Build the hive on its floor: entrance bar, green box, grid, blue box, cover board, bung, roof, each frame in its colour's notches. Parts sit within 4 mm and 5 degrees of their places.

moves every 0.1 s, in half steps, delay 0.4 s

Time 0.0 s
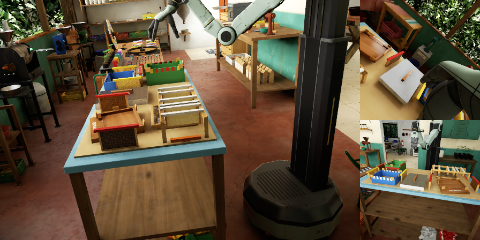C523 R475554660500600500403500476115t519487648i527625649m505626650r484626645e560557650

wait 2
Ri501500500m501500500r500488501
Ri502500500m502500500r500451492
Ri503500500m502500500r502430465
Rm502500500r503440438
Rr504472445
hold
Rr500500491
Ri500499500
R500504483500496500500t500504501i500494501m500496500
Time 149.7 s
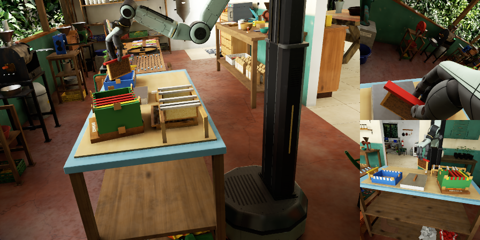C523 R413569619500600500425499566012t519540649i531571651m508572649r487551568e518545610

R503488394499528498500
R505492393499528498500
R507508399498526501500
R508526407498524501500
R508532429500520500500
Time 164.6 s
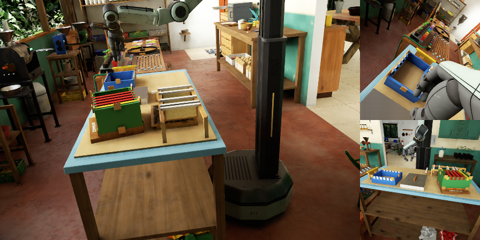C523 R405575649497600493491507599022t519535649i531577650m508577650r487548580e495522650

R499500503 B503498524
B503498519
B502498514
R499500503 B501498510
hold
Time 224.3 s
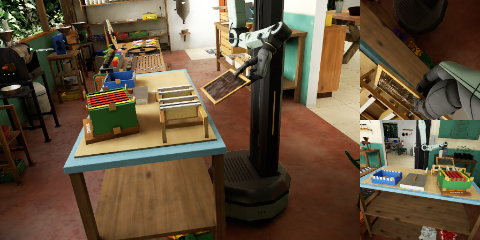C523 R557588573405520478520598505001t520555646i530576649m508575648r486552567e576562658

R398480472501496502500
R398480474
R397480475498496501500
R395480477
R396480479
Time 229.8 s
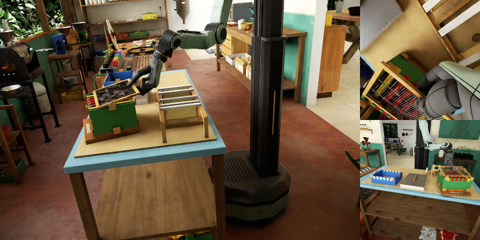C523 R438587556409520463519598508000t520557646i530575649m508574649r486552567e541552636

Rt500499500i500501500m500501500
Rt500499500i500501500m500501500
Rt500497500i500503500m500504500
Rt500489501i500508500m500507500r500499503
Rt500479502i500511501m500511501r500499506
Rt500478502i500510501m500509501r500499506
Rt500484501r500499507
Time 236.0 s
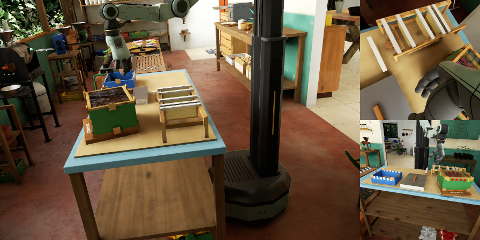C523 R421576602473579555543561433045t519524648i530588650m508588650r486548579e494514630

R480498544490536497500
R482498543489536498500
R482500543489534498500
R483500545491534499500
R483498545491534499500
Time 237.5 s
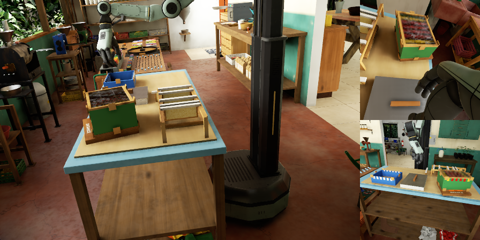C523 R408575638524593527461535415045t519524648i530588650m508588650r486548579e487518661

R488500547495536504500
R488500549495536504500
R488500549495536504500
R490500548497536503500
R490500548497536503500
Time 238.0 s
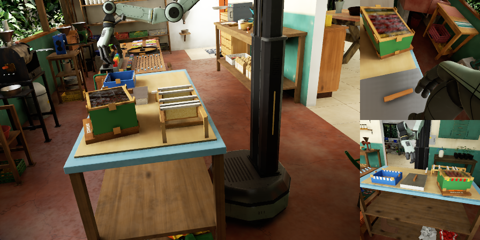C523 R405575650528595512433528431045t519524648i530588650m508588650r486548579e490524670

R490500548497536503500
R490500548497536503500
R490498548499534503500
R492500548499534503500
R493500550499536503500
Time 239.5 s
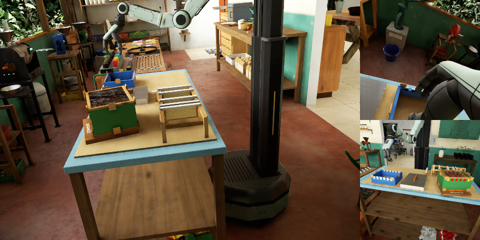C523 R396575688515597480404519520045t519524648i530588650m508588650r486548579e501535684

R495498544500534500500
R497498527500520500500
hold
hold
hold
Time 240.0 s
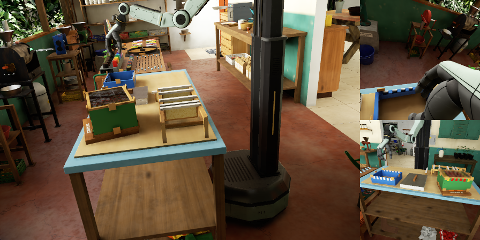C523 R394575702506596474416519551045t519524648i530588650m508588650r486548579e501534687

hold
R500500522498516501500
R497500544498532501500
R496500553497536499500
R496500551496536500500
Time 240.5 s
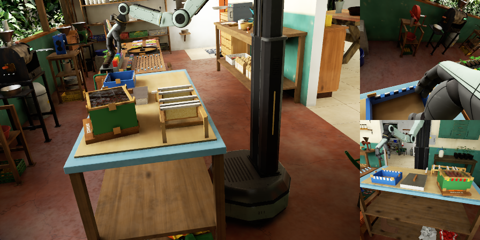C523 R394575706503596474423519561045t519524648i530588650m508588650r486548579e500533688

R497498548496536500500
R497500550496536500500
R497498550496536500500
R499500549493536498500
R499500549490534497500
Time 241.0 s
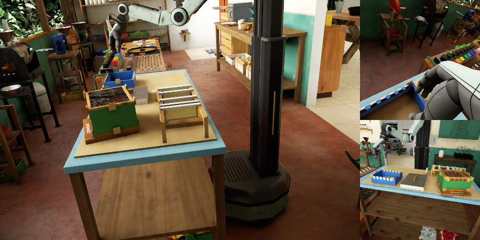C523 R393575715497596472439521576045t519524648i530588650m508588650r486548579e498531690

R499500548489530498500
R498498535491524499500
R500498523496516500500
R502500510498508501500
hold
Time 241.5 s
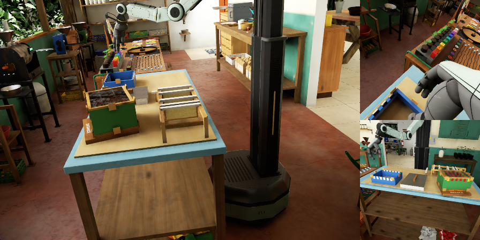C523 R392575730487594467471528592045t519524648i530588650m508588650r486548579e494524696

R499500498
hold
hold
R500508500e498506501
R500520500e498520501
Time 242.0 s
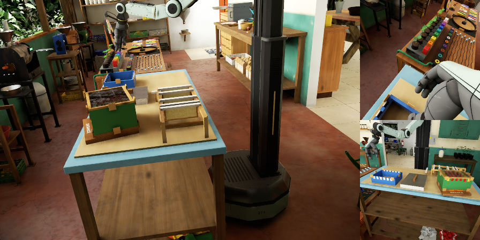C523 R392574736482592465483533593045t519524648i530588650m508588650r486548579e492520699

R500534500e500534500
R500546500e500540500
R500550500e500540500
R500544500e500540500
R500538500e500540500
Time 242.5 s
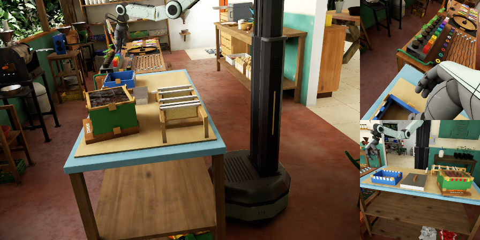C523 R391578736482592465483532593045t519524648i530588650m508588650r486548579e492522699

R501536497e499540498
R499536498e499538498
R500536500e498536501
R500536500e498536501
R500534500e498536501
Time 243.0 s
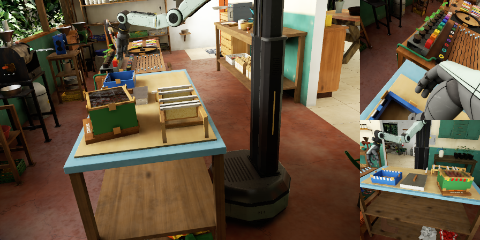C523 R391590736482592465483532593045t519524648i530588650m508588650r486548579e492533699

R500536500e498536501
R500534500e498536501
R500524500e498536501
R500510500e498522501
hold
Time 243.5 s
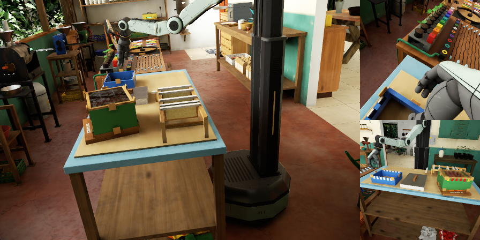C523 R391599736482592465483532593045t519524648i530588650m508588650r486548579e492543699

hold
hold
hold
R500518500
R500536500
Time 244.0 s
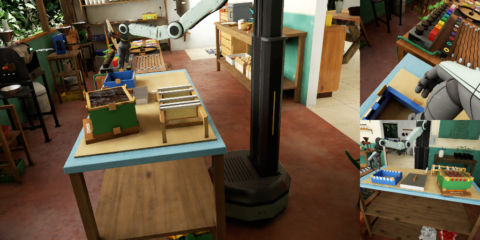C523 R391604736482592465483532593045t519524648i530588650m508588650r486548579e492550699

R502546499
R502546499
R500548500
R500546500
R500542500
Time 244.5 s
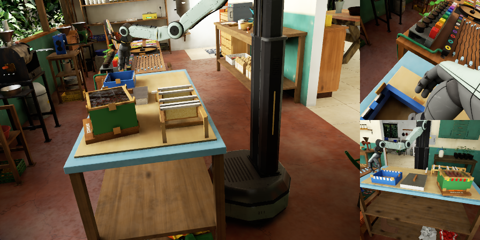C523 R391609736482592465483532593045t519524648i530588650m508588650r486548579e492550699

R500534500
R500518500
Rr500500501
hold
Rt500502500i500498500m500498500
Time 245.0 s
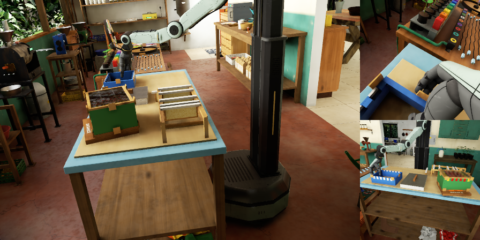C523 R391622736482592465483533593045t519524648i530588650m508588650r486548579e492549699

Rt500505500i500495500m500495500
Ri500495500
Rt500504500i500495500m500495500
Rt500503500i500495500m500495500
Rt500503500i500495500m500495500
Rt500503500i500494500m500495500
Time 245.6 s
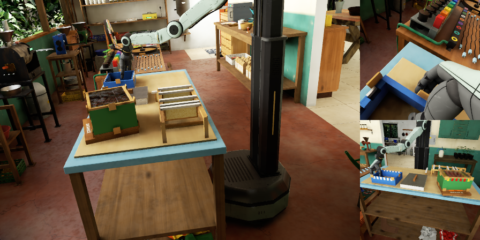C523 R391623736482592465483532593041t519526648i530586650m508586650r486548580e491549700

Rt500503500i500494500m500495500
Rt500503500i500494500m500495500
Rt500504500i500494500m500495500
Rt500504500i500494500m500495500
Rt500504500i500494500m500495500
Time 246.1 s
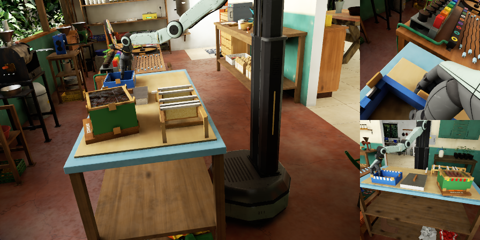C523 R391623736482592465483532593028t519531648i530578650m508578650r486548580e491549699

Rt500504500i500498500m500495500
Rt500504500m500495500
Rt500499500i500500499m500497500
Rt501510497i499492497m499496497r500500498
Rt502520494i498487496m499491495r500500496
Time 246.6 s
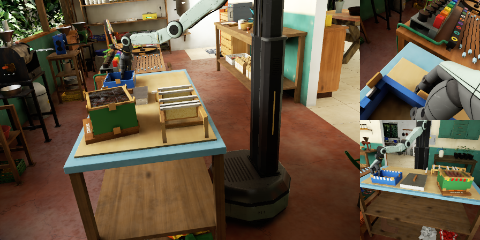C523 R391623736482592465483532593016t520536648i531570651m508571650r486548580e491549700

Rt503528490i497485495m499488493
Rr500500496
R500500500497500499500m499488494r500500497
Rr500500497
Rr500500497
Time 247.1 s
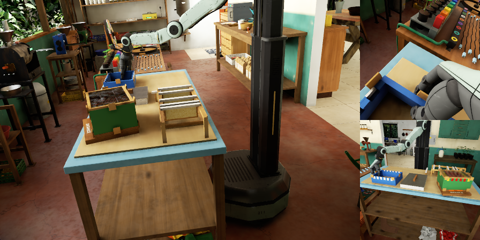C523 R391623736482592465483532593009t520538648i531567650m508567649r486548578e491549699

hold
R502496499r500501497
R502476499
R500452496r500501497
R497436475
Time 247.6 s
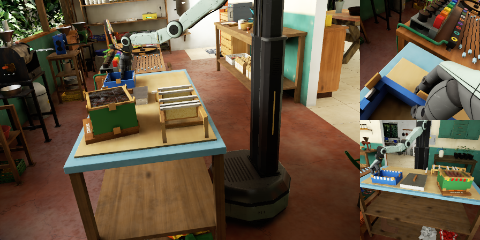C523 R391623736482592465483532593008t520539648i530566650m509567649r486549574e491549699

R496434448497498499500r500501497
R495442423497496499500
R492452405497494499500
R494460398
R495464395497496499500
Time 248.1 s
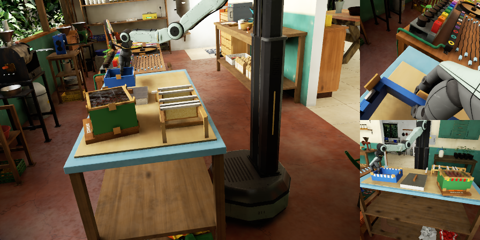C523 R391615734482592466484532593008t519539648i530566650m509567649r486550569e492551698

R497464394497494499500
R498464396
R499464396496496500500
R499464396496494500500
R502464397
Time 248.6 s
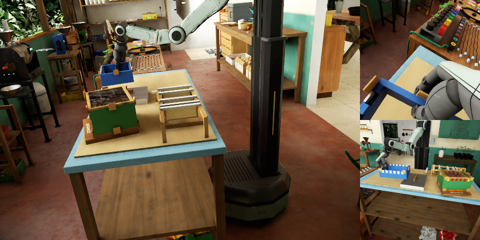C523 R390603709483593466480531593008t519539648i530566650m509567649r486551568e493556685

R502462397497496499500
R505464398497494499500
R505464398496494500500
R506464397496496500500
R509462398497496499500
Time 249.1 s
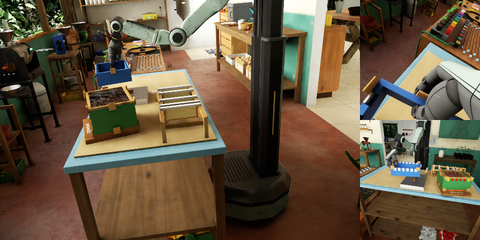C523 R389593680484593465476531592008t519539648i530566650m509567649r486551567e492556672

R509464398497494497500
R511466398
R513470397497496499500
R514478394497494499500
R516486394496494500500
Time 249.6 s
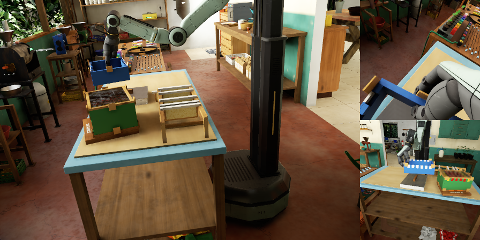C523 R391584652486593465472530591008t519539648i530566650m509567649r486551567e491553658

R516492394496496500500
R518498393497496499500
R518498395497494499500
R521500396
R523502395496496500500
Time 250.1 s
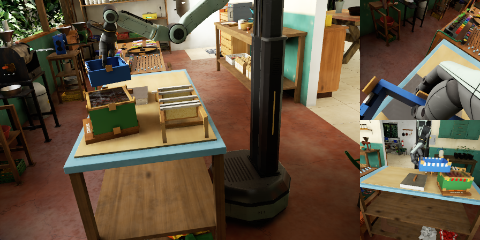C523 R394578625488593465469530590008t519539648i530566650m509567649r486551567e491548643

R524510399496494500500
R521514409
R517512432497496499500
R511506455t505526491m498487494
R507502478
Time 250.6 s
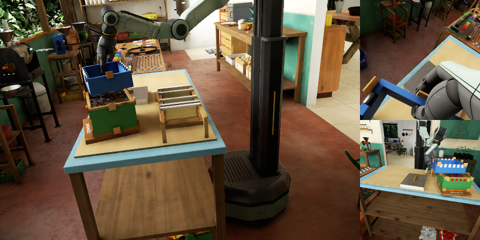C523 R400578593490593464465530589008t519539648i530566650m509567649r486551567e493541628

hold
hold
R501498502496500500500
hold
hold
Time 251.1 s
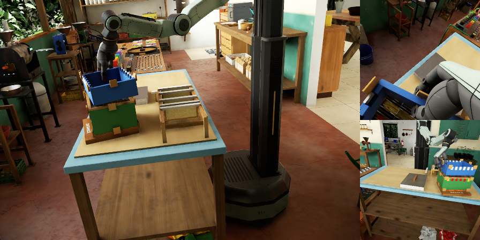C523 R404582576491593464462530588008t519539648i530566650m508567649r486551567e495535619

R499500503496504500500
R500502504494508500500
R500508504494508500500
R501512502494508502500
R501518502
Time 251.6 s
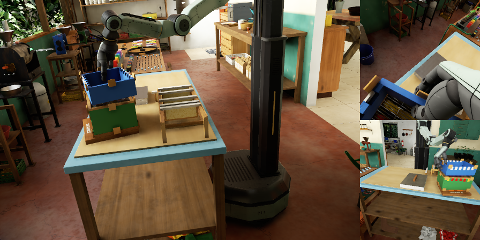C523 R404582576490593463462531587008t519539648i530566650m508567649r486551567e495536620

R501520502500502500500t504520493i499490496m499490495
R501514502t501507498i500497499m500497499
Rt500499500i500501500m500501500
hold
Ri499501500m500501500
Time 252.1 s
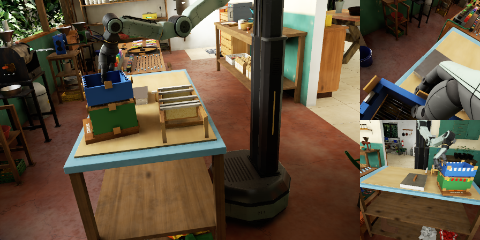C523 R403585577486591462467532589008t519539648i530566650m508567649r486551567e496538620

R500502500t500500499i499501500m500501500
Rt500498500i500503500m500503500
Rt500494500i500510500m500509500r500498503
Rt500490500i501514499m500512500r500499506
Rt501490501i500514500m500512501r500496509
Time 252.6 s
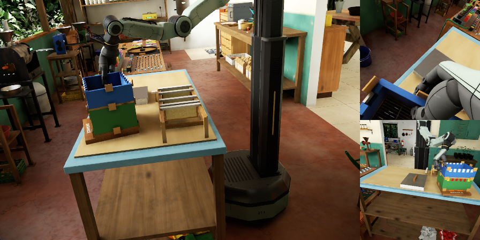C523 R403587577486592462468532589012t519537648i530567650m508569649r486551567e496537620

Rt501494500m500508500r500498512
Rt500499500i500504500r500500510
Rt500501500r500501510
Rt500502500r500501506
Rr500500504
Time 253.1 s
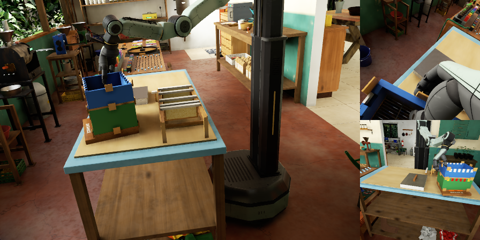C523 R403586577487591462468532589034t519528648i530581650m508581650r486550572e495537620

Rr500500503
Rr500499499
R500496500r500499495
R500476500r500500497
R500454500r500500497
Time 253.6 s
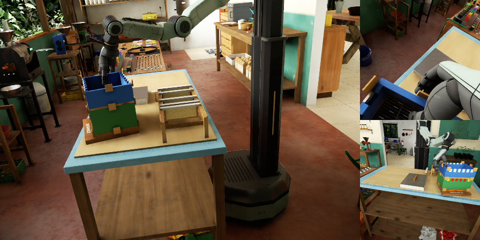C523 R403587577487591462468532589038t520527648i530585650m508585649r486549585e496537620

R499436498r500500496
R502428499r500500497
R500424500
R500424500
R500416500
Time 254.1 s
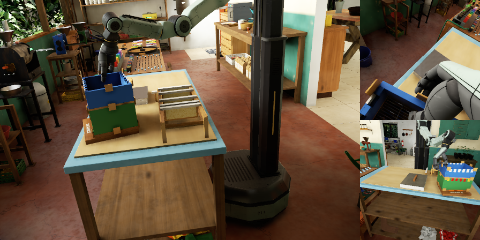C523 R403582577486591462468532589038t520528648i530585650m508585649r486549583e495536620

R500416500
R500432500
R500454500
R500478500
hold
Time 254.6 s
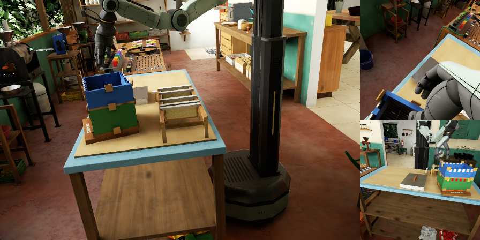C523 R403561577486591462468532589038t520528648i530585650m508585649r486549580e492529618

hold
hold
hold
hold
B500500499
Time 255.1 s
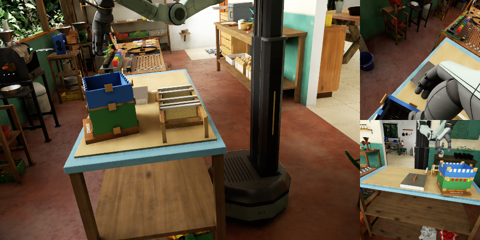C523 R403550577486591462468532589038t520528648i530585650m508585649r486549580e491523617

B500500496
B499500491
B498500485
B498500480
R500498504 B498500476
B497500471
B497500467
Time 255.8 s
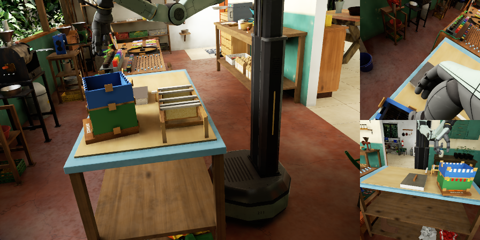C523 R402550579486592462469532589038t520528648i530585650m508585649r486549580e490523618

B496500463
R501500502 B496500459
B496500454
R499500503 B495500451
B495500448
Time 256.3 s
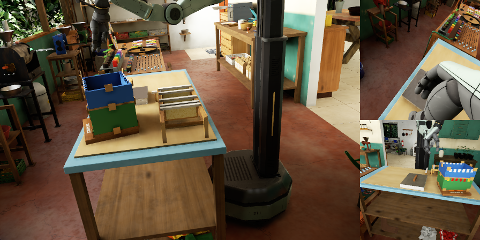C523 R395550598482592464478532592038t520528648i530585650m508585649r486549580e486523628

B495500444
B494500441
B493500439
R503498501 B494500437
B494500434
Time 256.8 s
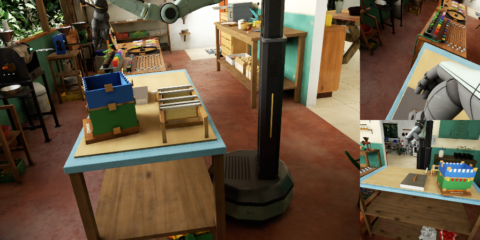C523 R387550639476592468497532595038t520528648i530585650m508585649r486549580e482523648

B493500433
B493500432
B493500430
B493500429
R501500502 B493501429
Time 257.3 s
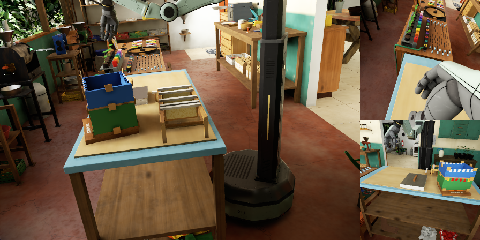C523 R387550683469591474517532593038t520528648i530585650m508585649r486549580e483523674

B493501429
B493501430
B493501431
B493501432
B493501433
